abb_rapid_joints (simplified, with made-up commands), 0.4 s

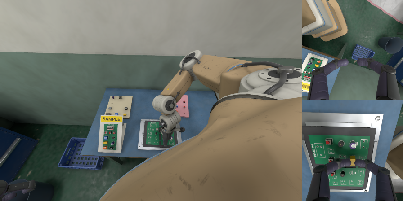R joints 66 35 -118 125 -65 -40 40, 182 -242 23, -1 0 -100, -73 68 0, 6, tips 0 -11 130, 0 12 130. L joints 109 43 -118 124 -70 3 60, 320 288 200, 0 0 -100, 31 95 0, 19, tips 0 18 130, 0 -17 130. Torso joints 598. Base. Head -40 53. Camera 74 -47 660, 46 -39 -80, -64 -77 0
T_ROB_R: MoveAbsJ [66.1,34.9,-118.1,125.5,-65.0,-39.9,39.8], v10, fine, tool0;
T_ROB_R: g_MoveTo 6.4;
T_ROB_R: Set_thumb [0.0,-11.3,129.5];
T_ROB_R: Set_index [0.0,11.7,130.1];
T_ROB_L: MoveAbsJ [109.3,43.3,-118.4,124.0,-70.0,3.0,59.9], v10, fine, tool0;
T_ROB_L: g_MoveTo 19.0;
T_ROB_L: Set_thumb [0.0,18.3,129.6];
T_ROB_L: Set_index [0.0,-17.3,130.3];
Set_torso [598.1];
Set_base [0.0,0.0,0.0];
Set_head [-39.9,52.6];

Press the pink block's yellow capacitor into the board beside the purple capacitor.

T_ROB_R: MoveAbsJ [65.4,34.9,-118.2,124.5,-64.0,-40.3,38.5], v10, fine, tool0;
T_ROB_R: g_MoveTo 0.0;
T_ROB_R: Set_thumb [0.0,4.5,118.1];
T_ROB_R: Set_index [0.0,-13.2,112.8];
T_ROB_L: g_MoveTo 19.2;
T_ROB_L: Set_index [0.0,-17.0,130.2];
Set_base [0.0,-0.1,0.0];
Set_head [-39.8,52.6];
